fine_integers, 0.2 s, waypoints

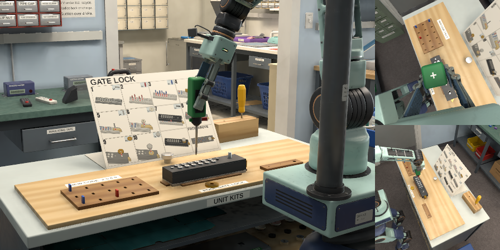R 419 149 1118, 6 40 -91, 99 -15 0, 41. Base. Camera -841 912 1395, 84 -49 -23, -50 -86 0
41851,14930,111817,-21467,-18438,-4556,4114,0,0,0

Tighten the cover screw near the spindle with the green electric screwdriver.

41805,8442,111378,-21802,-18162,-4536,3147,13,-18,-1
